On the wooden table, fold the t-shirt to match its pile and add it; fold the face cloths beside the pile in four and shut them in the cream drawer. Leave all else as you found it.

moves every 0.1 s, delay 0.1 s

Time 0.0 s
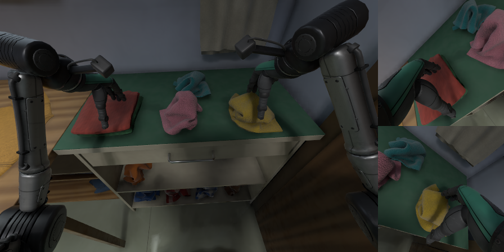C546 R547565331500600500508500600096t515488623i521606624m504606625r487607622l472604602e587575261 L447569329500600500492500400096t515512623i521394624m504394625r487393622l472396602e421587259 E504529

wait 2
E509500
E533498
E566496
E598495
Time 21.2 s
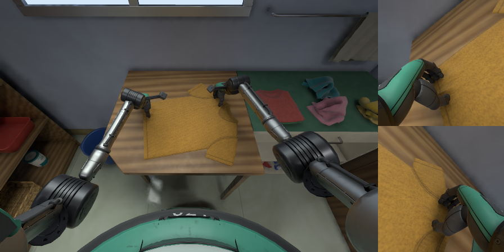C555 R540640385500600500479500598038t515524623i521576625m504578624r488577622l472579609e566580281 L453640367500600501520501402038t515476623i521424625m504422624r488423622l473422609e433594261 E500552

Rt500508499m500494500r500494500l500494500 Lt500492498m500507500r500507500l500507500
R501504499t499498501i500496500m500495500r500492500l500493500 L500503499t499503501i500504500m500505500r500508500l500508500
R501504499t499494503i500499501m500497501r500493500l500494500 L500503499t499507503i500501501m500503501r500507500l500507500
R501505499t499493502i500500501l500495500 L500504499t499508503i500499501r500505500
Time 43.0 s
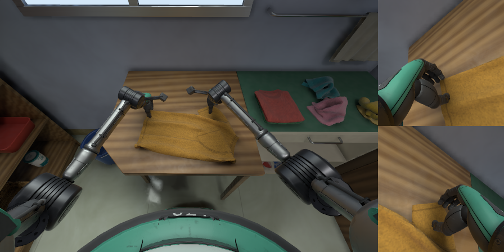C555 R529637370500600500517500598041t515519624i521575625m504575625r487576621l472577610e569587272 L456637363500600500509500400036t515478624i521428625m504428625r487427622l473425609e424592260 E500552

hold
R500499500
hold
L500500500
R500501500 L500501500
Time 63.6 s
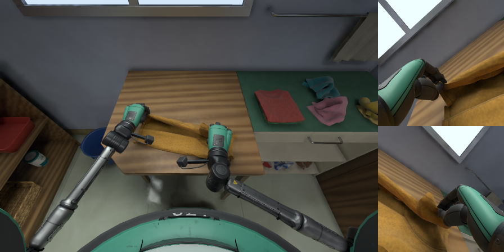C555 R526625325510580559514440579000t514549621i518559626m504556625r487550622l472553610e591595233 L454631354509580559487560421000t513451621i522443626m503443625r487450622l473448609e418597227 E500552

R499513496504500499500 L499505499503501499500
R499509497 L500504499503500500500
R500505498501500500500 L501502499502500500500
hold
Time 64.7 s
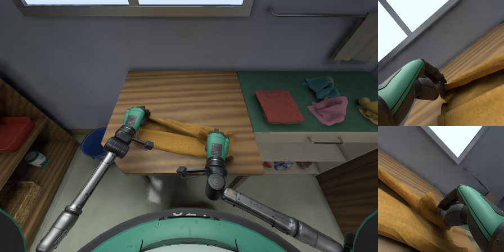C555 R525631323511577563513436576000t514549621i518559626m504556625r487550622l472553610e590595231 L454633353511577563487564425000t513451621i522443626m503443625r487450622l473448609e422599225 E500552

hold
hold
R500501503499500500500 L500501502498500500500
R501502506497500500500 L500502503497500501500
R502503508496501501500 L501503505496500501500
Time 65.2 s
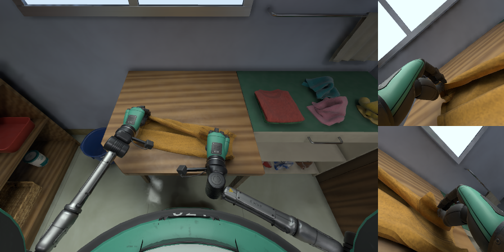C555 R525631324511577562513437576000t514549621i518559626m504556625r487550622l472553610e590595232 L454633354511578562487563423000t513451621i522443626m503443625r487450622l473448609e421599226 E500552

R502503509495501501500 L501504506495500501500
R502504510494500501500e500500509 L501504506494500501500
R502503511494500501500e500499510 L501504506494500501500
R501503509496500501500 L500504505495500501500
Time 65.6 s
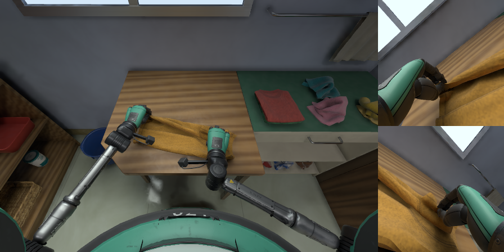C555 R526633328510582556514443581000t514549621i518559626m504556625r487550622l472553610e589595234 L455635356510582556486557419000t513451621i522443626m503443625r487450622l473448609e418597230 E500552

R501502506497500501500 L500502503496500501500
hold
L500500500
hold
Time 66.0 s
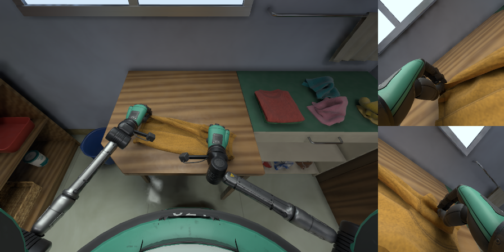C555 R527634330509584553515446583000t514549621i518559626m504556625r487550622l472553610e589595236 L455637357509585552485553416000t513451621i522443626m503443625r487450622l473448609e415596234 E500552

hold
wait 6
R500498500t504520489i502480492m501493496r500502500l500501500 L500497500t505480489i498519492m501509496r500499500l499499500
R500496500t502504497i502491496m500500498r500509501l500506500 L500495500t503496497i499507496m501501498r500492500l498492500
R500496500t501484503i502504499m500509500r500512500l500514500 Lt502516503i499494499m501492500r500488500l498486500
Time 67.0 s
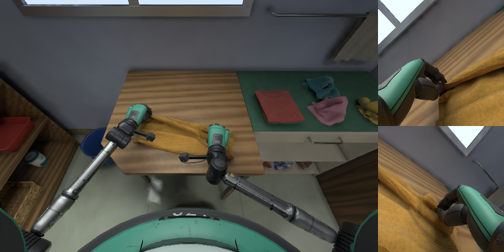C555 R527634330509584553515446583000t515549621i519559626m504556625r487551622l472554610e589595236 L455636357509585552485553416000t513451621i522443626m503443625r487449622l472447609e415596234 E500552

R500498500t499477504i501509499m500512500r500516500l500512500 L500499500t502523504i499489500m501489500r500484500l500486500
Rt499475504i501510500m500512501l499511500 Lt502525504i499488500m501489500l501490500
Rt500486502i501507501m500506501l501506500 Lt500514502i500493500m500494500r500493500l501493500
Rt500496500i500502500m500501500 Lt500504500m500499500l501496500
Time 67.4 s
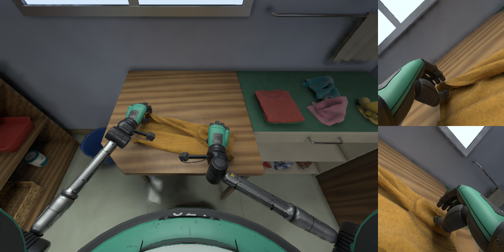C555 R527633330510584553515446583027t515526624i521568625m504568625r487568622l471568610e589595236 L455636357509585552485553416027t515474624i521432625m504431625r487433622l472432610e415596234 E500552

Li500501500
Ri500499500
hold
hold
R499491497t500499500i500501500m500501500r500501500l500502500 L500490497t500501500i500498500m500498500r500498500l500499500
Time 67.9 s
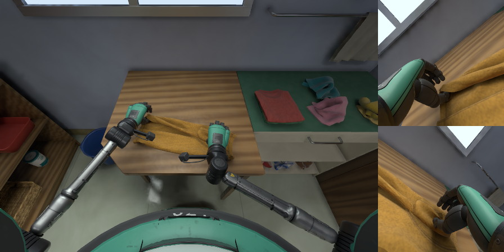C555 R527633330510584553515446583028t515525624i521568626m504568625r487569622l473570610e589595236 L455636357509585552485553416029t515475624i521432625m504432625r487431622l473429610e415596234 E500552

R499481493t500497500i500503500m500503500r500503500l500504500 L500481494t500503500i500496500m500497500r500496500l500497500e487494497
R499475492r500503500 L499475492m500497500l500497500
R500474493499498500500i500503500m500503500r500503500 L498475492t500503500m500497500l500497500
R501477497495494499500t500498500 L495477493497501500500i500499500
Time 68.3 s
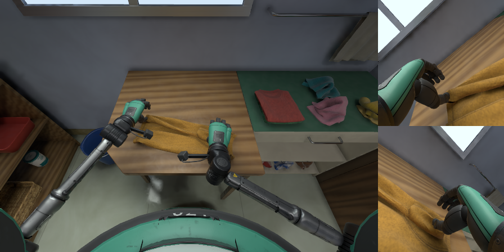C555 R526625327509585553515447583033t515522624i521571626m504571625r487572622l473574610e590595235 L455627354509585552485553416034t515478624i521428625m504429625r487428622l473426610e411594233 E500552

R503480501493490499500i500502500m500502500r500502500l500501500 L491481494495501500500i500499500r500499500l500498500
R504483505492488500500 L487485494494501501500
R505485505491488500500t500499500l500502500e523482514 L483488494494501501500t500501500i500499500m500499500r500499500
R506485506491488500500 L480488495494501501500
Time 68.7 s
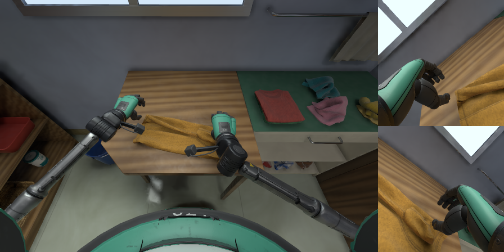C555 R527617328503590544502456590037t515521624i521573626m504573625r487574622l473575610e597591237 L450620351509589546484547413037t515479624i521427625m504427625r487427622l473424610e401587233 E500552

R506486507492487500500t500499500i500501500m500501500r500501500 L477488495495501501500t500502500i500499500m500499500r500499500l500499500
R506487508492487500500 L476489495495501501500t500501500
R505487508491488500500t500498500i500501500m500501500l500501500 L476490495494501501500t500501500i500499500m500499500r500499500
R503487509492487499500m500501500 L478490495494502501500
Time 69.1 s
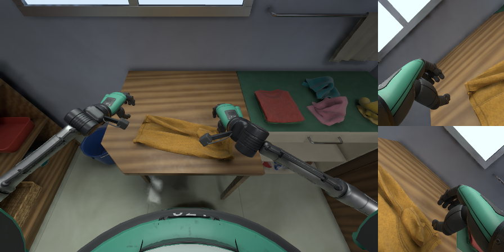C555 R529611331496595532484467593039t515520624i521574626m504574625r487575622l473576610e606582244 L440616349508592538482539410039t515480624i521426625m504426625r487426622l473424610e391577234 E500552

R502488510493487499500t500498500i500502500m500502500r500502500l500502500 L479489495494502501500t500501500i500499500m500499500r500499500l500499500
R501487512494487499500 L480489494495503501500
R501487514495486498500t500498500i500502500m500502500r500502500l500502499 L481489494495503501500t500502500i500499500m500499500r500498500l500499500
R500487517495486498500 L481489494495503501500
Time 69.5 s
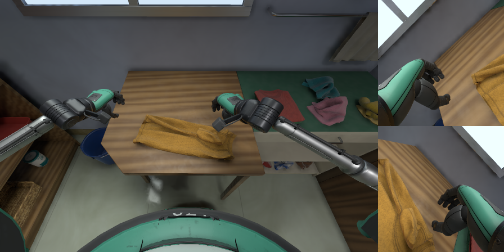C555 R530607334493597523468476592042t515518624i521576626m504576625r487576622l473578610e610575251 L432612346507595531478532408041t515481624i521426625m504425625r487425622l473423610e382564235 E500552

R500488520496486498500t500498500i500502500m500502500r500502500l500502500 L481489494496504501500i500499500m500499500l500499500
R500488522496486498500 L481491494496504501500
R500488524496486498500t500498500i500502500m500502500r500502500l500502500 L481491493495504502500t500501500i500499500m500499500l500499500
R500487526496486498500 L481490493495504502500
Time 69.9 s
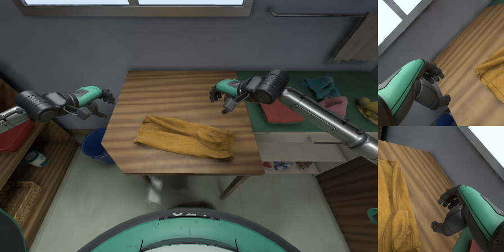C555 R530601344493599514446485583046t515517624i521578626m504578625r487578622l473580609e610569260 L423607343507597524472525407043t515482624i521424625m504424626r487424622l473422610e376550235 E500552

R500488527496486498500t500498500r500502500l500502500 L482491494495504501500i500499500m500499500r500499500l500499500
R499490522497488499500i500501500m500501500l500501500 L486493495496503501500
R499493516498492499500 L490494496497502500500
R500496508499496499500 L494497498
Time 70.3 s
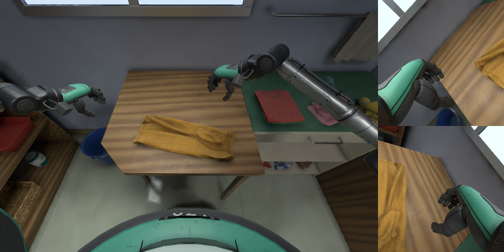C555 R530597353494600507431491572049t514515624i521579626m504579625r487580622l473582609e605566270 L416604340506598517467519407045t515483624i521424625m504423626r487423622l473421610e374537235 E500552

L498499499
hold
hold
R492501499500498500500
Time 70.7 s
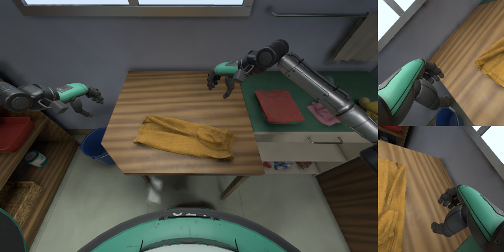C555 R530596355494600506429492570050t514515624i521579626m504580625r487580622l473582609e603565273 L415604340507598517467518407045t515483624i521424625m504423626r487423622l473421610e374535235 E500552

R483502498500496500500t501500500m500499500r500499500
R474504497500494500500
R469505497500493499500t500501500i500499500l500499500
R468506496499492499500
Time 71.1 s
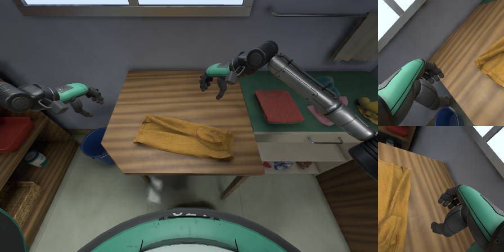C555 R522597354494600505425492565049t515515624i521579626m504579625r487579622l473582609e600567275 L415604340507598516467518407045t515483624i521424625m504423626r487423622l473421610e374535235 E500552

R468506495499492499500t500501500
R468508495500492500500
R469508495500492500500i500499500r500499500l500499500
R470509494500492499500m500499500
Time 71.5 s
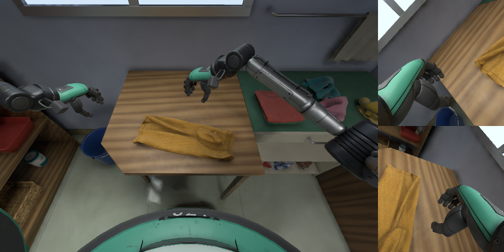C555 R508601352495600504417494556048t515515624i521578626m504579625r487579622l473581609e591569280 L415604340507598516467518407045t515483624i521424625m504423626r487423622l473421610e374535235 E500552

R470509494500493499500
R470510494500493500500t500501500m500499500
R470510494500492500500i500499500r500499500l500499500
R471511494499492499500t500505500i500497500m500499500
